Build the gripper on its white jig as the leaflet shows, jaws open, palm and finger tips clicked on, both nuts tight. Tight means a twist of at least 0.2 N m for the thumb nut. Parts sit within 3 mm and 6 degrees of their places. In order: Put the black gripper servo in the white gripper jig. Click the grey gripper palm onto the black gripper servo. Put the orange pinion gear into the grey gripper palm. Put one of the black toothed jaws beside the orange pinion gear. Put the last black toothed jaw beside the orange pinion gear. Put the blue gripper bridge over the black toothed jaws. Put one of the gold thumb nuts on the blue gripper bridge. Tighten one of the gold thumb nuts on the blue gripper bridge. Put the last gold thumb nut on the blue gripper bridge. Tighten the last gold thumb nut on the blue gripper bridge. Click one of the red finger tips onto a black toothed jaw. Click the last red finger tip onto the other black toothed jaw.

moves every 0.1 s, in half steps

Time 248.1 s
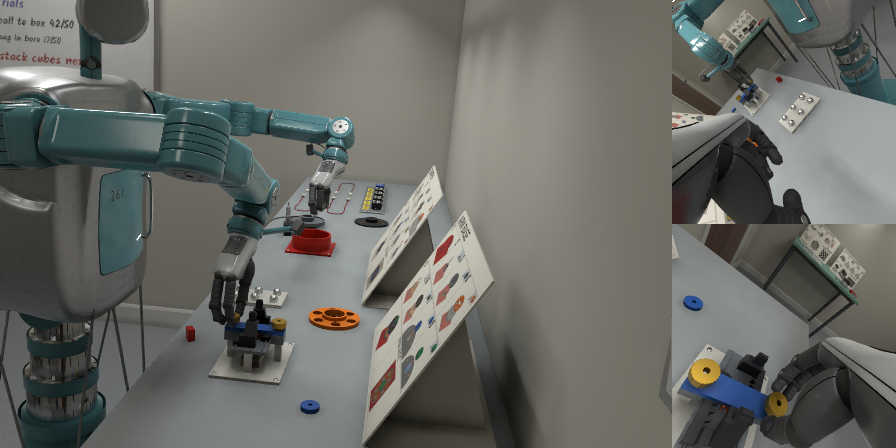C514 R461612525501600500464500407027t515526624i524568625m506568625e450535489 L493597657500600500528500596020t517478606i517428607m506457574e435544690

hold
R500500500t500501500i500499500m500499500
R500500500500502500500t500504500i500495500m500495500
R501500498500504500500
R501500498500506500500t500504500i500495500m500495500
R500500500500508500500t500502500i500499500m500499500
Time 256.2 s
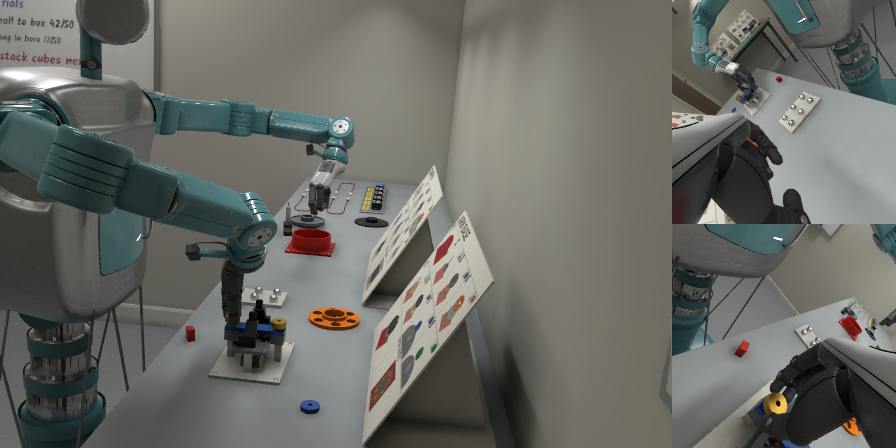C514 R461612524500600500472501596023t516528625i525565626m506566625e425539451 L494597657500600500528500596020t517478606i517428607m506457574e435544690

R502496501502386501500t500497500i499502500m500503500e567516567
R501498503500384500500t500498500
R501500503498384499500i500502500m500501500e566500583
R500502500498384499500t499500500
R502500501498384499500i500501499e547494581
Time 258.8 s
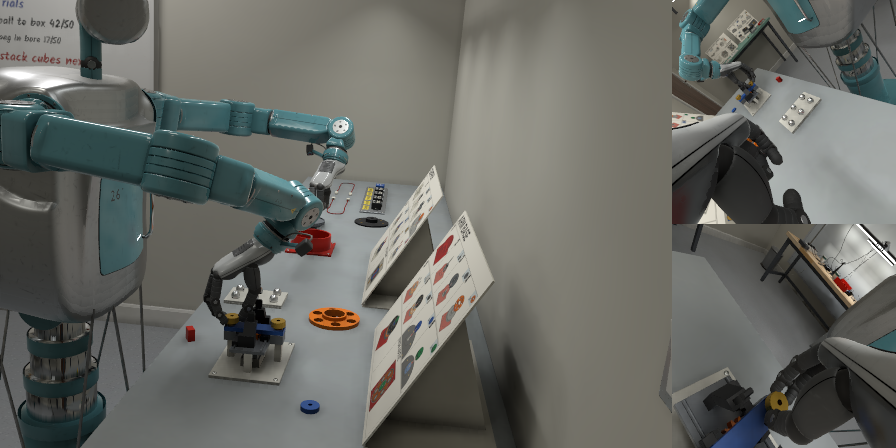C514 R461612525500600500401500489015t514533624i524564625m504563625e446541479 L494597657500600500528500596020t517478606i517428607m506457574e435544690

R498500499500600500500t505528488i498486495m501486494
R498500499500600500500t504524490i498488496m501488495e461502433
R498500499500602500500t504523492i498489497m500489496
R498500499500602500500t503521493i498490497m500490496e445494427
R498500499502600501500t503519493i498491497m500491496
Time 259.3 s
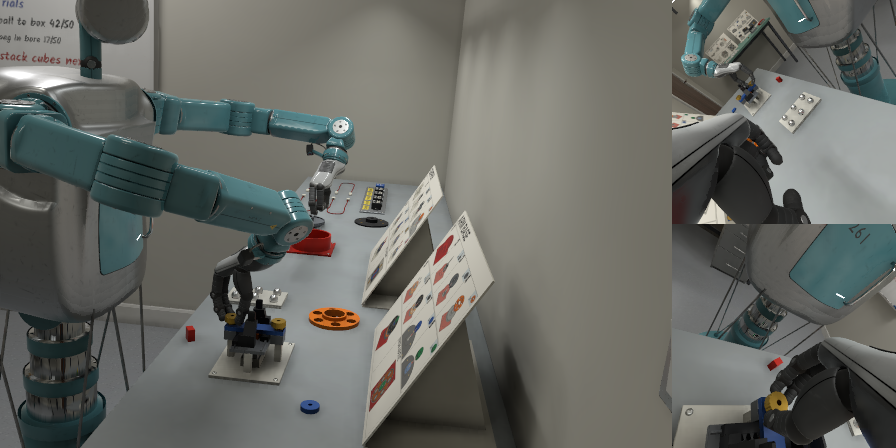C514 R461612525500600499432501574016t515532624i524564625m505563625e435541461 L493597657500600500528500596020t517478606i517428607m506457574e435543690

R500500500501600498500t503518494i498492497m500492497e438488435
R498502499500600500500t503517495
R498500499500590500500t503520493i498490497m500490496e451474459
R498502499500580500500t503524491i498488496m500488495
R500500500503564499500t503525490
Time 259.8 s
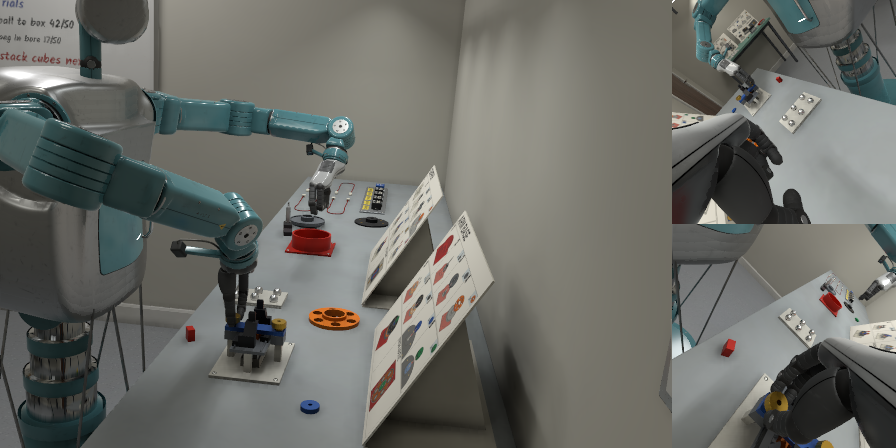C514 R461612525500600499511501599017t515532624i524564625m505563625e421536448 L493597657500600500528500596020t517478606i517428607m506457574e435543690

R500500500503534499500i498487496
R500500500t503526490
R499500502500502500500
hold
R500500500t504524491
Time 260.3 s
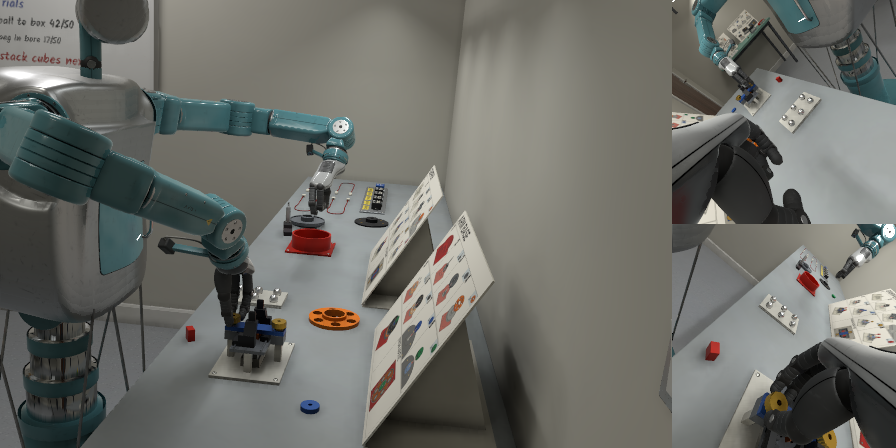C514 R460612525500600500527500596016t514532624i524564625m505563625e419535447 L494597657500600500528500596020t517478606i517428607m506457574e435543690

R500500500500498500500t502515495i498493498m500493497
R500500500500494500500t500503500i500499500m500499500
R500500500499480502500t500499500i500501500m500501500
R500500500497450501500t500499500i500501500m500501500e514538509
R502498501500424500500t500499500i500502500m500502500
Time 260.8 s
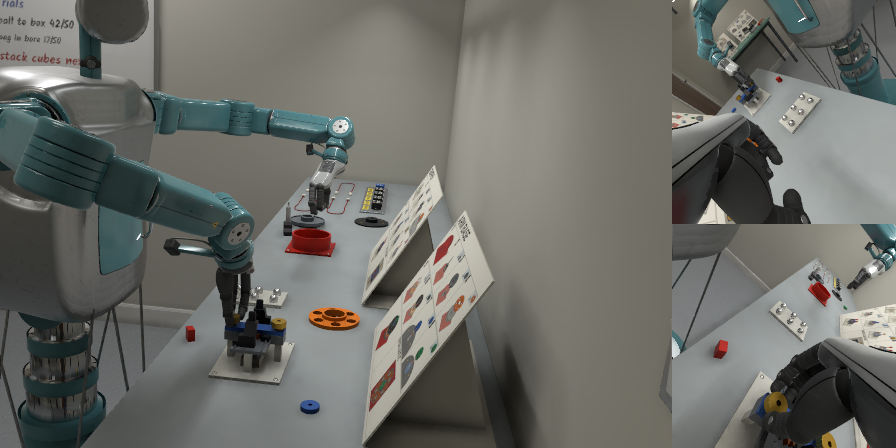C514 R461612525500600499509501600021t515529624i524566625m505565625e421538448 L493597657500600500528500596020t517478606i517428607m506457574e435543690

R501498498502408501500t500498500i500502500m500503500
R502496501500394500500i500503500m500503500
R501498503500386500500i500501500
R501500503500384500500t500497500e570504578
R499500502500384500500m501500500
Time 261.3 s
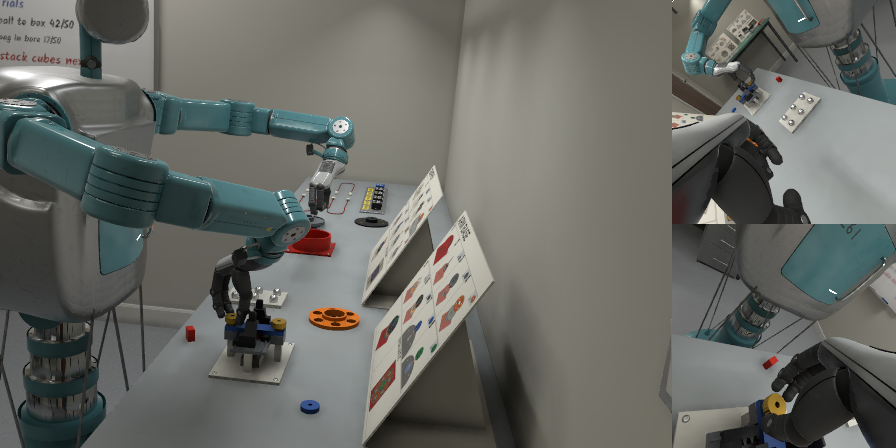C514 R461612525500600501423499564026t515527624i524568625m505568625e436545462 L494597657500600500528500596020t517478606i517428607m506457574e435543690

R502500501499382497500e557490584
R502502501499382497500e549480582
R502500501497384497500
R500500500496384499500e528484563
R501502498496382499500
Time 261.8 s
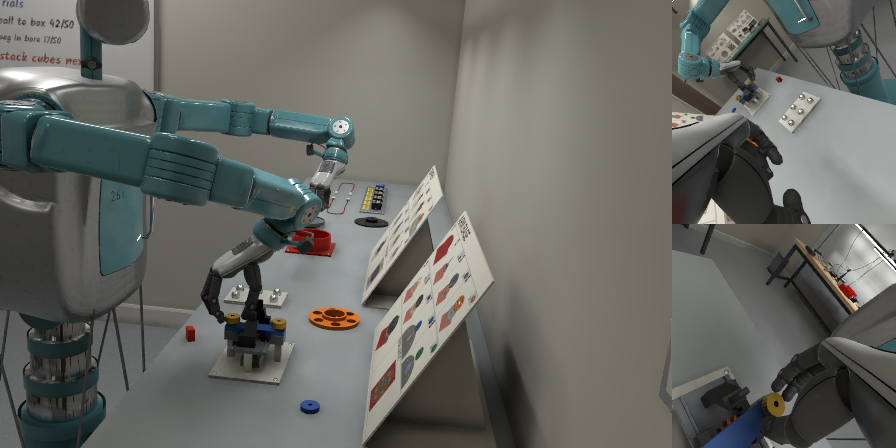C514 R460612525500600501407500464028t515525624i524568625m506568625e447541482 L494597657500600500528500596020t517478606i517428607m506457574e435544690

R501504498499382497500e515480541
R500504500499384497500e511464534
R502502501499414497500e508456526
R500500500500460500500
hold
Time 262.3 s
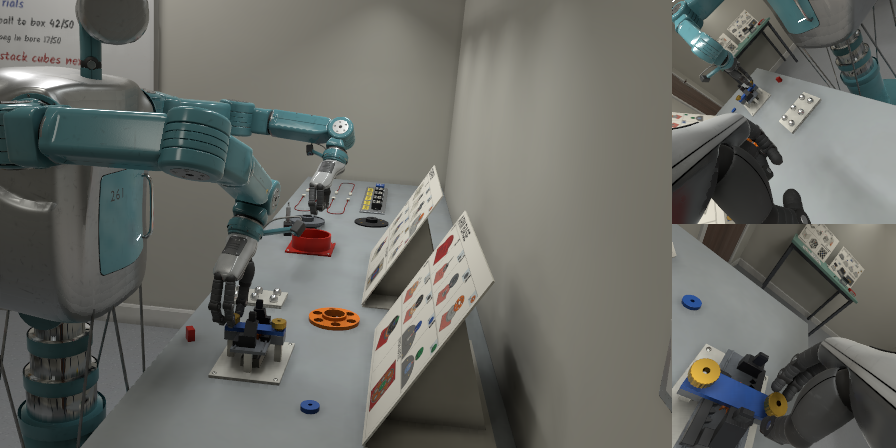C514 R460612525500600500464500407028t515525624i524568625m506568625e450534489 L493597657500600500528500596020t517478606i517428607m506457574e435544690

hold
Rt500501500
R500500500500502500500t500506500i499495500m500495500
R500502500500504500500
R500502500500506500500i500495500m500495500
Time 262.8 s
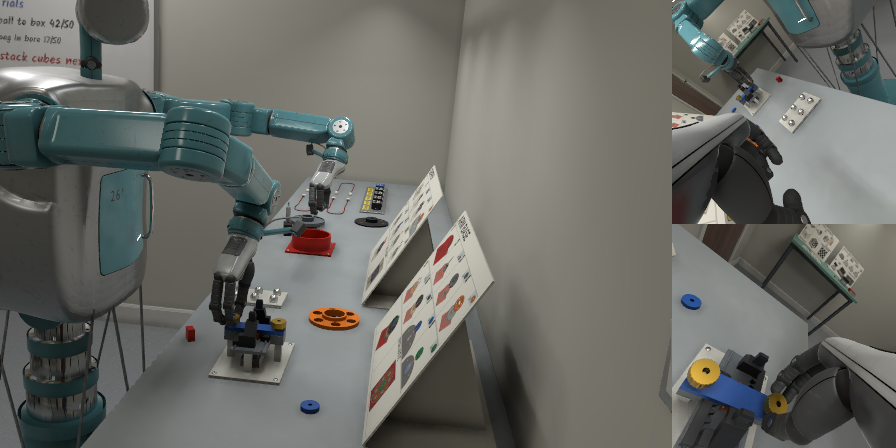C514 R460612525500600500462500407021t514529625i524565626m506565625e450534489 L494597657500600500528500596020t517478606i517428607m506457574e435544690

R500500500500512500500t501507498i500497499m500498499
R500500500500546500500t503522492i499491497m499491496
R500502500500580500500t505534485i497485494m499486493e497518486
R501500498500598500500t504531487
R501500498500602500500t504531487i497483494m500485494e490514469
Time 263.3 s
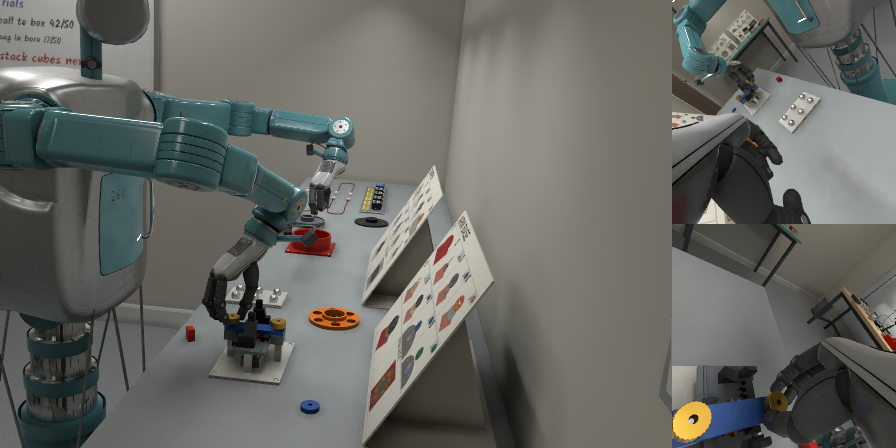C514 R461612525500600500416500445017t515532624i524564625m506563624e449538486 L494597657500600500528500596020t517478606i517428607m506457574e435544690

R501500498500602500500t504531486i497482494m500484493
R501500498500600500500t504531487i497483494m500485494
R499500497500600500500t504528488i498485495m500487494e474508442
R499500497500600500500t504526490i498487495m500489495
R499500497500602500500t503523492i498488496m499490496e459500430
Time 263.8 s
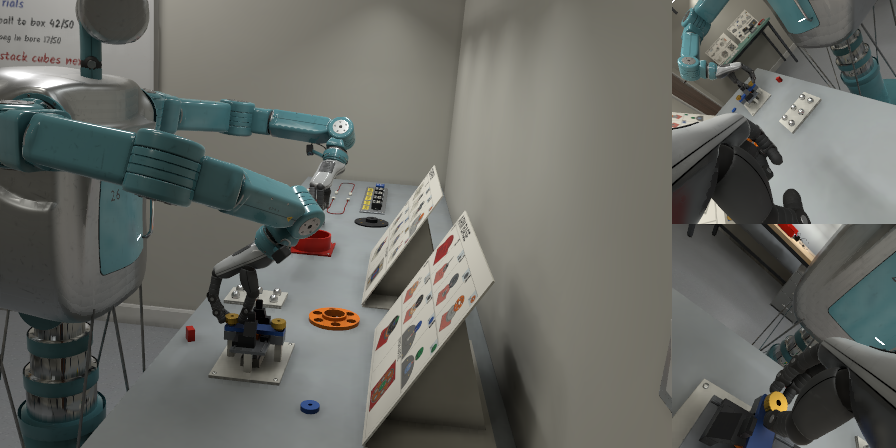C514 R461613525500600499406500534017t514531624i525563625m507563625e443540473 L494597657500600500528500596020t517478606i517428607m506457574e435543690

R499500497502602501500t503520493i497490497m499491497
R498500499501600498500t503519494e444494425
R498500499501600498500t503518494i498491497m500492497
R498500499501602498500e440484436
R498502499501600498500i499490497
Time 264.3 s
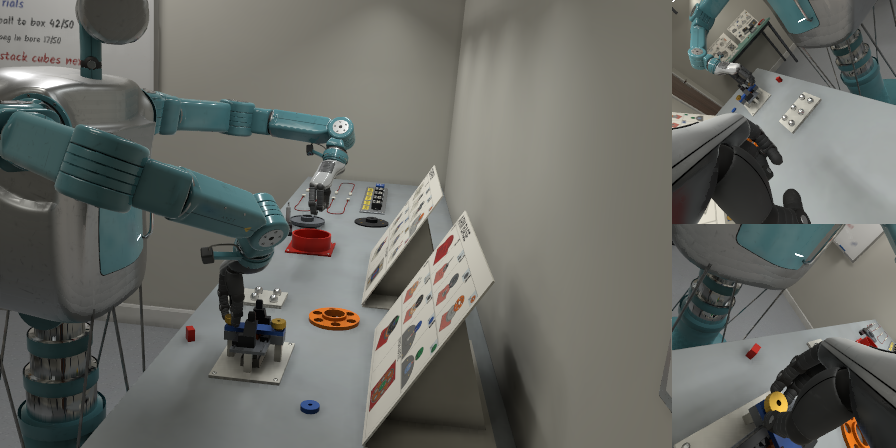C514 R461613524500600499473501596017t514531624i524564625m506563625e429538455 L493597657500600500528500596020t517478606i517428607m506457574e435544690

R498502499503590499500t503520493i498489496m500491496e451472459
R498500499501578498500t504522492i498487496m500490496
R498500499500564500500t504524491m500489495
R497500501502536501500t504525490i497486495
hold
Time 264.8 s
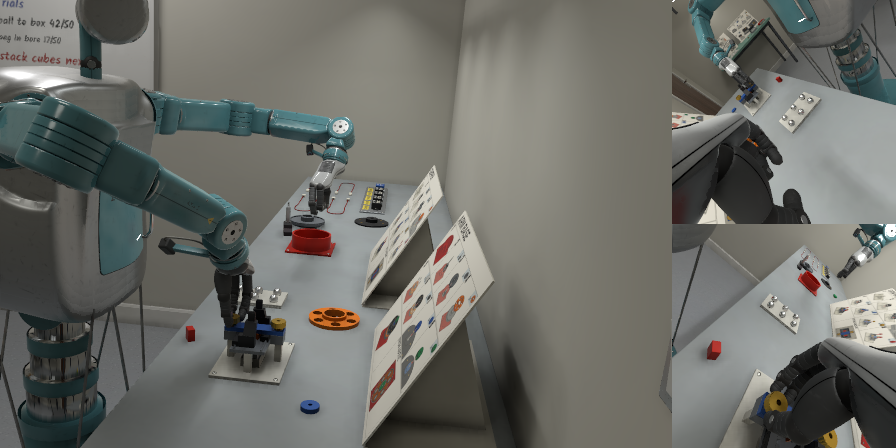C514 R460613524500600500526500596017t515532624i524564625m506563625e421531448 L494597657500600500528500596020t517478606i517428607m506457574e435543690

hold
Rt504526490m500488495
Rt502517494i499491497m500492497
R500500500500496500500t500504499i500498500m500498500
R500500500500484500500t500499500i500501500m500501500
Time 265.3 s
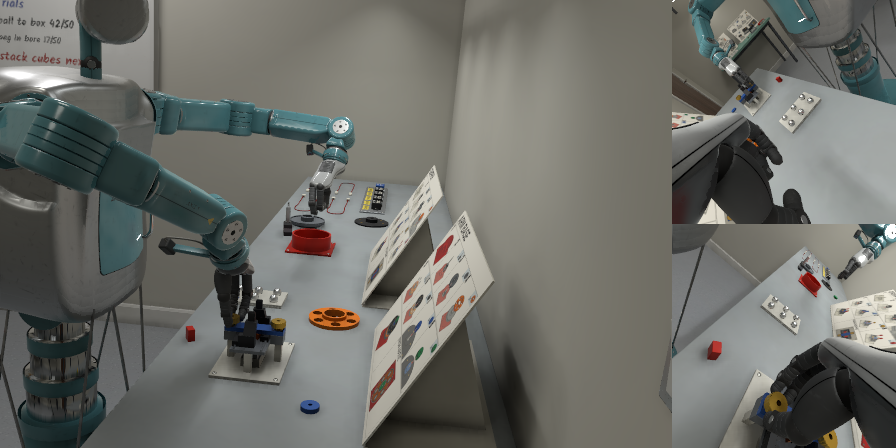C514 R460613524500600500524500597019t515530624i524565625m505563625e421531448 L494597657500600500528500596020t517478606i517428607m506457574e435543690

R500500500498456499500t500499500i500502500m500502500
R500500500500432500500t500499500i500502500m500502500
R502498501502416501500t500498500i500502500m500502500
R502496501500400500500i500502500m500502500e553524547
R501496503500388500500t499498500
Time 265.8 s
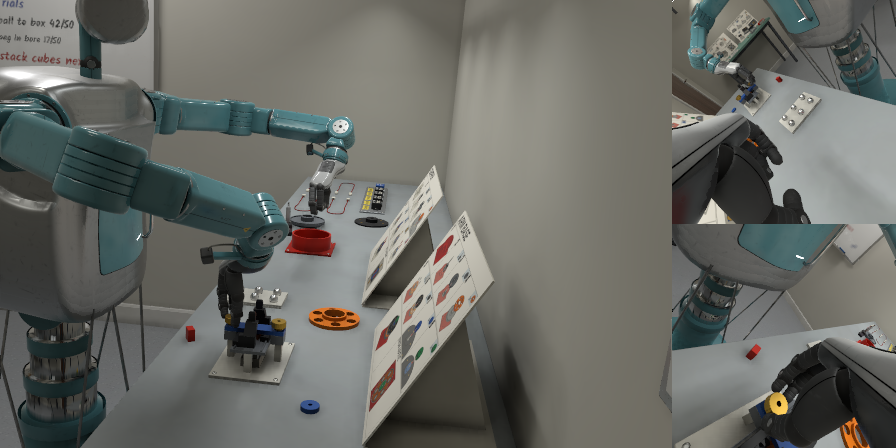C514 R461612524500600500453500588024t515528624i524568625m505567625e428539454 L493597657500600500528500596020t517478606i517428607m506457574e435543690

R501498503500384500500t500498500i499500500e571508579
R499500502500382500500t500498500i500499500
R502500501498382499500i500499500e557498584
R502500501498384499500i501500500m501501500
R502500501497384497500i500501500e539490576
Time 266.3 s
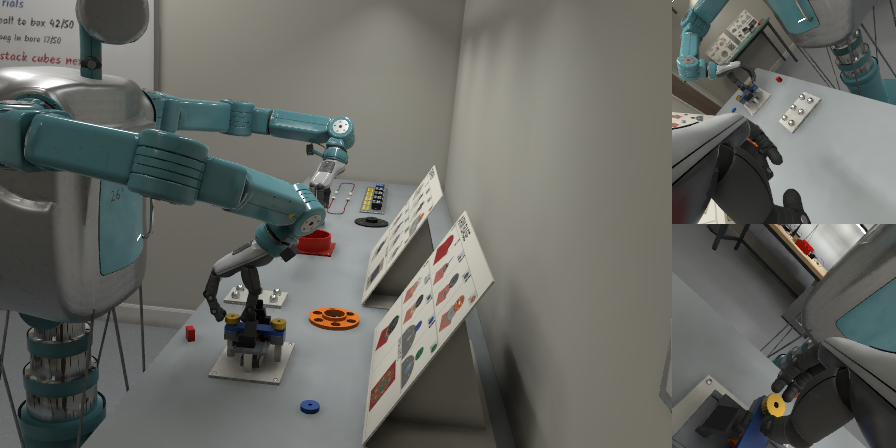C514 R460612525499600501400499501027t515526624i524567625m506568625e444541475 L494597657500600500528500596020t517478606i517428607m506457574e435543690

R500502500499384497500
R501502498499382497500e522482557
R501504498498382499500
R502502501499384497500e511476536
R500504500499402497500
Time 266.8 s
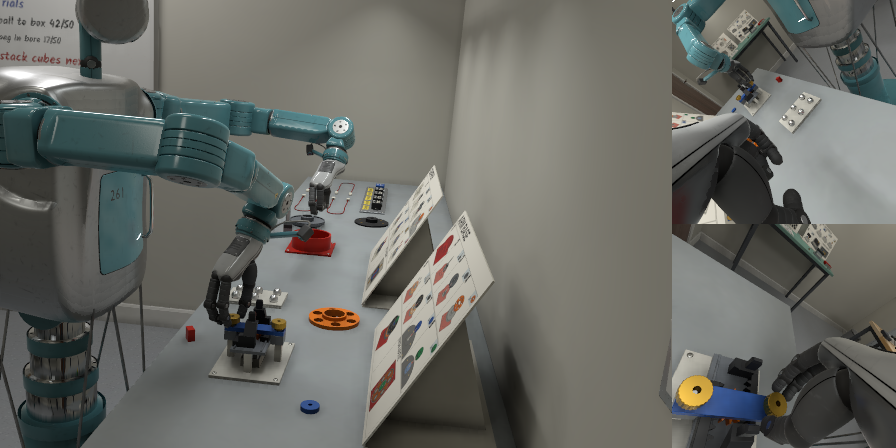C514 R460612525500600501450501413027t515526624i524568625m506568625e449536488 L494597657500600500528500596020t517478606i517428607m506457574e435543690

R500502500498446499500
hold
hold
Rt500501500i500499500m500498500
R500500500500504500500t500505500i500495500m500495500
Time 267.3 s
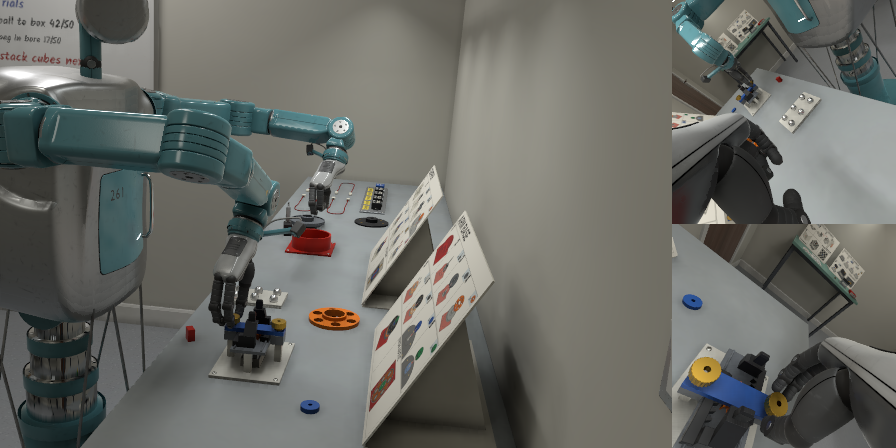C514 R460613525500600500463500407026t515526624i524568625m506567625e450535489 L493597657500600500528500596020t517478606i517428607m506457574e436543690

R500500500500506500500
R500500500500514500500t500504500i500495500m500495500
R500500500500548500500t501506498i500497499m500497498
R502500501500584500500t503522493i499490497m499490496e497514486
R503500499500602500500t505535484i497484493m499484492
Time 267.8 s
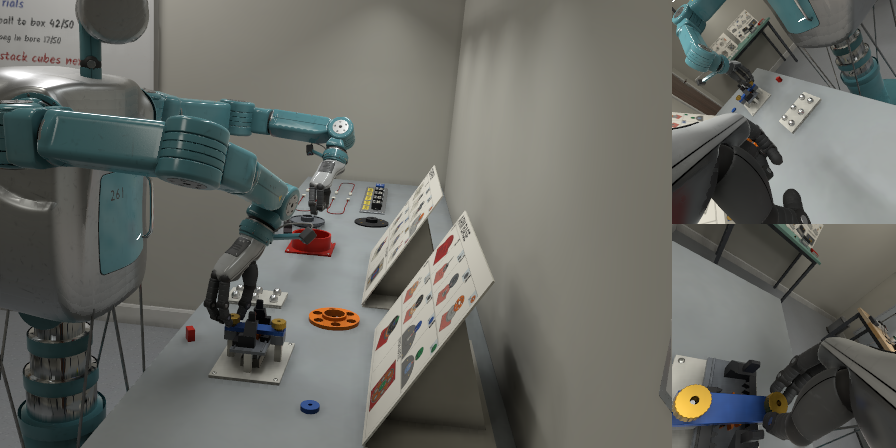C514 R461613525500600500427500432017t514531624i524563625m506563625e449537488 L494597657500600500528500596020t517478606i517428607m506457574e435543690

R501500498500604500500t505537482i497482493m499483492
R501500498501604498500t506537482i497480492m499482491e483512453
R500498500501606498500
R500498500500606500500t506535483i496481493e470506436
R498500499502606501500t506533485i495483494m501484493
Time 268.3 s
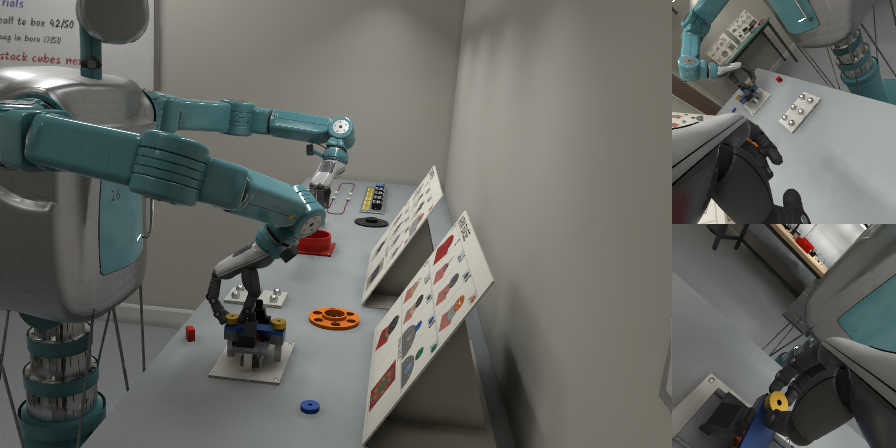C514 R461613525500600499403500522015t514532623i525563625m505562624e444541475 L494597657500600500528500596020t517478606i517428607m506457574e435543690

R498498499502604501500t505530487i496485495m501486494e455498424
R499498497500604500500t505527489i497485495m501487495
R499500497500606500500t504525490i497486495m499488495
R498500499501606498500t504523492i497487496m499489496e435488428
R498500499501606498500t504521493i497488496m500490496
